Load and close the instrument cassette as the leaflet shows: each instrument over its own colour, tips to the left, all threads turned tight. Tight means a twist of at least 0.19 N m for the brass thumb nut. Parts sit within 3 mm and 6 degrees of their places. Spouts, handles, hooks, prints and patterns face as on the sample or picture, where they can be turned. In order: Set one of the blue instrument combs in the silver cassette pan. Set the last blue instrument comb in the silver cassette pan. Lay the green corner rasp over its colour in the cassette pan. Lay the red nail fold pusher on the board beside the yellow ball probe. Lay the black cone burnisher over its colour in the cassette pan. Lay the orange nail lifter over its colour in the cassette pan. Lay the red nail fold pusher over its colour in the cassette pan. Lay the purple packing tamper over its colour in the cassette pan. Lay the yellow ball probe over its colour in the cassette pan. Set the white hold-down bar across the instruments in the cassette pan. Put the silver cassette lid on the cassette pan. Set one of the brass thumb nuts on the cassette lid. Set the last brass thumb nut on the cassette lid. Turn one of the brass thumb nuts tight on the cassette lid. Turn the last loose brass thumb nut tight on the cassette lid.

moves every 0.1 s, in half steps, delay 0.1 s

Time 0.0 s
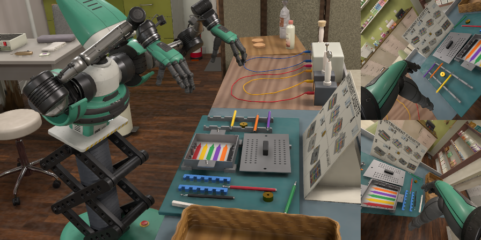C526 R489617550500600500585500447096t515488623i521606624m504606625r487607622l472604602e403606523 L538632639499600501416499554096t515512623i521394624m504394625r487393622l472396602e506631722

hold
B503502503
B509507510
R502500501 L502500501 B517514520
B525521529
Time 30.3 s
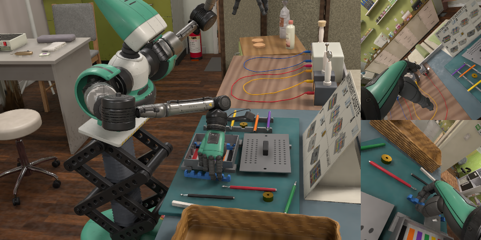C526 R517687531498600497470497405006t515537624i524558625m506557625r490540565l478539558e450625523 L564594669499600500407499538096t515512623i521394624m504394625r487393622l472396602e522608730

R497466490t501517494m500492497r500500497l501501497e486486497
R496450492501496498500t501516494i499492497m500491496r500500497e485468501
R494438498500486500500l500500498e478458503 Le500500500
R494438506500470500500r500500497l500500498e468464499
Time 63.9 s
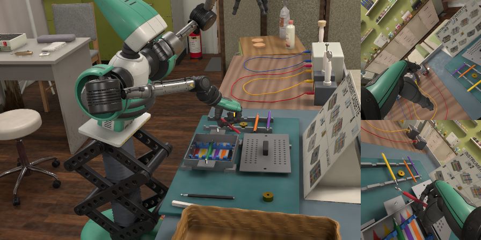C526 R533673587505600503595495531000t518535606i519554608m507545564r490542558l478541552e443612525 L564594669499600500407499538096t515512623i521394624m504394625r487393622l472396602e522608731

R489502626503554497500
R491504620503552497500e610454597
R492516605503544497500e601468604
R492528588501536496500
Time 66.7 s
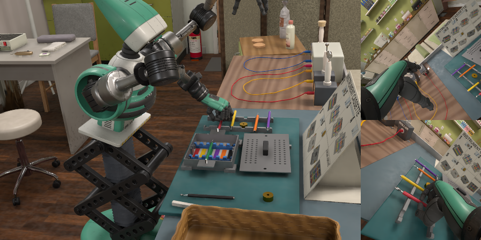C526 R530689626510599503597491475000t518535606i519554608m507545564r490542558l478541552e481607557 L564594669499600500407499538096t515512623i521394624m504394625r487393622l472396602e522608731

hold
R498500499501500498500t500502500i500497499
Rt500501500i500499500
Rt500499500i500501500
Rt500498500i500502500
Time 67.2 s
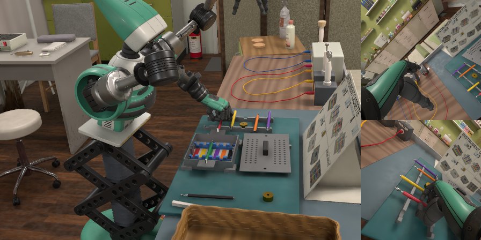C526 R530689626511599504596490475000t518535606i519555608m507545564r490542558l478541552e481607557 L564594669499600500407499538096t515512623i521394624m504394625r487393622l472396602e522608731

Rt500497500i500502499
Rt500497500i500503499
Rt500495500i499507500m500499503r500500502l500500502
Rt500498500m500499505r500500503
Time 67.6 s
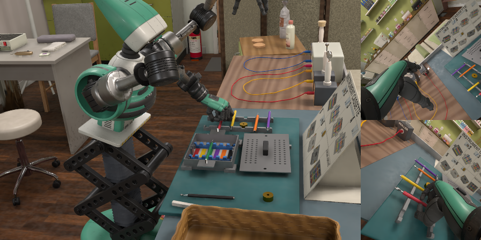C526 R530689626511599504596491475005t518531606i519558607m507545564r490542558l478541552e481607557 L564594669499600500407499538096t515512623i521394624m504394625r487393622l472396602e522608731

Rm500499507r500499504l501499505
R500492500t500501500m499500506r500500504l500499503
R500478500i500501500m499500505l500500503
R499460496500498500500r500500502l500500502
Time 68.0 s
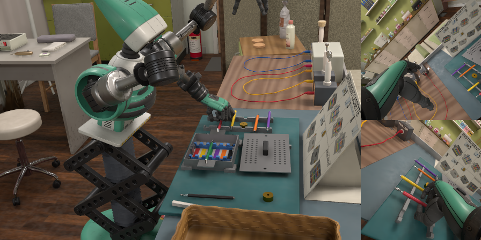C526 R530689626511599504596491475008t518530606i518563608m506543572r490542562l478540556e481607557 L564594669499600500407499538096t515512623i521394624m504394625r487393622l472396602e522608731

R498442489498494499500r500500502e469470480
R493436468500486500500e446470455
R487440440499476502500r500499501l501500501e421482423
R482456408499466502500r500499501e394506392
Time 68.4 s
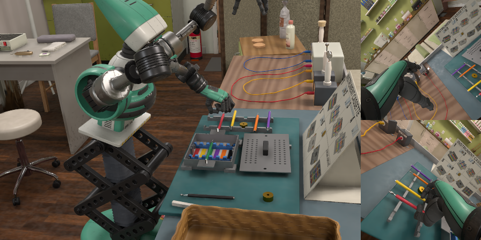C526 R529678622510599504598490482009t518530606i518564608m506543574r490542565l478540558e475602552 L564594669499600500407499538096t515512623i521394624m504394625r487393622l472396602e522608731

R478472384499456504500e368526382
R474488372499450504500r500499501l500499501e353548390
R475496370497448503500
R477498370497450503500
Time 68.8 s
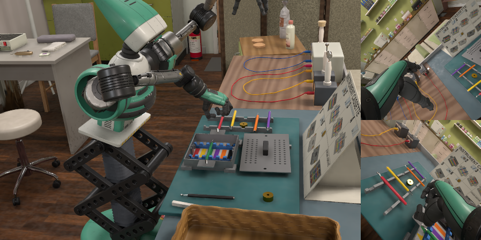C526 R525673603507600506599492508009t518530606i518564608m506543574r490540565l479539559e450606530 L564594669499600500407499538096t515512623i521394624m504394625r487393622l472396602e522608731

R478498373495450502500
R476498372496450501500
R475500370496448501500
R474500365495446502500
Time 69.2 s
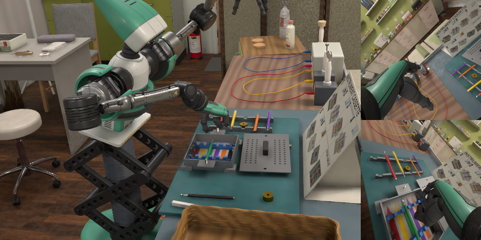C526 R520672574505600506589493545009t518530606i518564608m506543574r490540566l479539560e426621519 L564594669499600500407499538096t515512623i521394624m504394625r487393622l472396602e522608731

R473500363495444502500
R473500363495444502500
R474500365495444502500
R474500365493444502500
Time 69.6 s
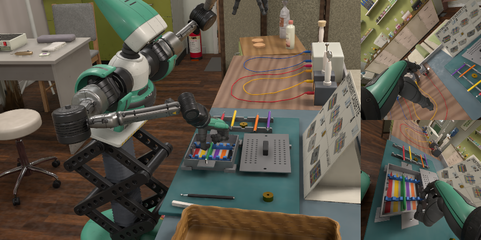C526 R515672547503600505567495574009t518530606i518564608m506543574r490540566l479539560e417629518 L564594669499600500407499538096t515512623i521394624m504394625r487393622l472396602e522608731

R475502370494446500500e539490497
R476508377494448500500e547486500
R480518391496454501500
R483530411495462502500
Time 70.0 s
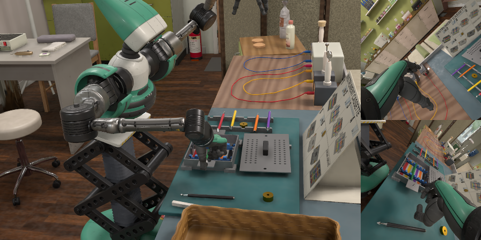C526 R511673524503600503541496591009t518530606i518564608m506543574r490540566l479539560e423628518 L564594669499600500407499538096t515512623i521394624m504394625r487393622l472396602e522608731

R488542438495474502500
R494546464495484502500
R497540484497492501500
R498526495497496501500
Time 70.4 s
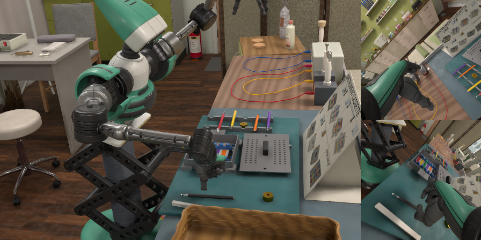C526 R508682510503600501522498598009t518530606i518564608m506543574r490540566l479539560e430629518 L564594669499600500407499538096t515512623i521394624m504394625r487393622l472396602e522608731

R500512500
hold
hold
R500500500
hold
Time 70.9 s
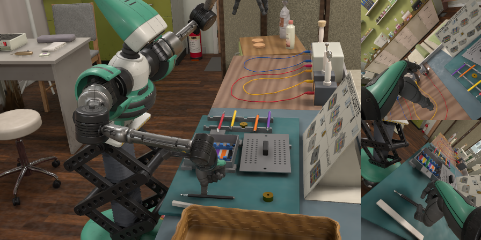C526 R508684509502600500521499598009t518530606i518564608m506543574r490540566l479539560e431630518 L564594669499600500407499538096t515512623i521394624m504394625r487393622l472396602e522608731

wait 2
R500500500
R500504500
R500508500
R500510500
R501510498
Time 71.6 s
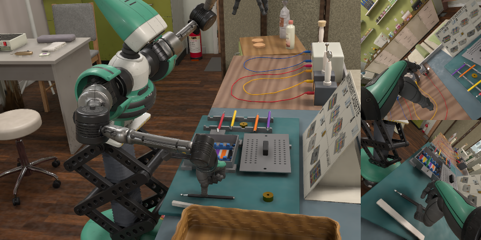C526 R508686509502600500521499598009t518530606i518564608m506543574r490540566l479539560e431631518 L564594669499600500407499538096t515512623i521394624m504394625r487393622l472396602e522608731

R501510498
R500510500
R500512500
R500512500
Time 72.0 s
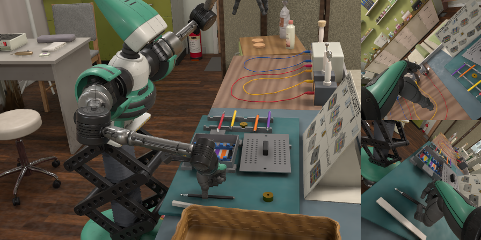C526 R508688509502600500521499598009t518530606i518564608m506543574r490540566l479539560e432631518 L564594669499600500407499538096t515512623i521394624m504394625r487393622l472396602e522608731

R500510500
R500510500
R498510499
R498510499
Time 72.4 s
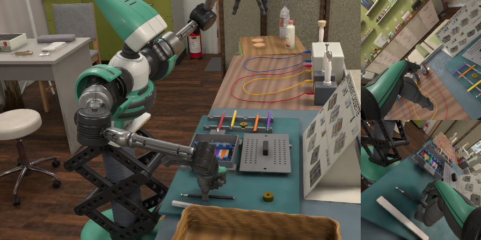C526 R508690509502600500521499598009t518530606i518564608m506543574r490540566l479539560e432632518 L564594669499600500407499538096t515512623i521394624m504394625r487393622l472396602e522608731

R500510500
R500508500
hold
hold
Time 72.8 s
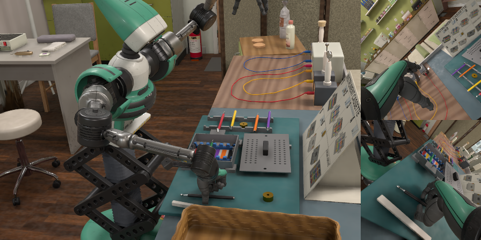C526 R508692509502600500521499598009t518530606i518564608m506543574r490540566l479539560e432633518 L564594669499600500407499538096t515512623i521394624m504394625r487393622l472396602e522608731

Rt500501501i500499500
Rt499505501i500495500
hold
Rt500504500i501495500
Ri501494500
hold
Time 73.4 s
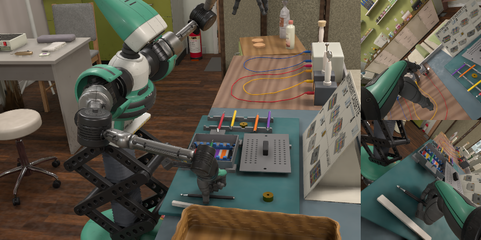C526 R508692509502600500521499598002t517534607i518560608m506543574r490540566l479539560e432633518 L564594669499600500407499538096t515512623i521394624m504394625r487393622l472396602e522608731

Rt500501500i500494500
Rt500499499i500498499
R500502500t500502497i500497497m500500498r500501498l500501498
Ri501497497m500500497r500500497l501500497
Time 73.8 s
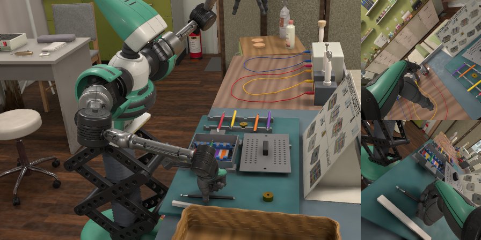C526 R508692509502600500521499598000t518535607i519555609m506543574r490540566l479539560e432633518 L564594669499600500407499538096t515512623i521394624m504394625r487393622l472396602e522608731

R500502500t501505498i501496498m500500497r500500497l501500497
R500502500m500500497r500500497l501501497
Rm500500497r500500497l501500498
R500504500t500503499m500500497r500500497l500500498
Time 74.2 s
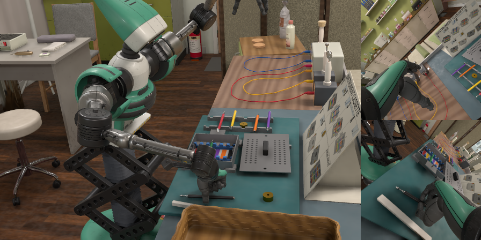C526 R508692509502600500521499598000t518535605i519555608m506543570r490540563l479539556e432633518 L564594669499600500407499538096t515512623i521394624m504394625r487393622l472396602e522608731

Rm500500497r500500497l500500498
hold
R498502499m500501498r500501498l500501498
hold
hold
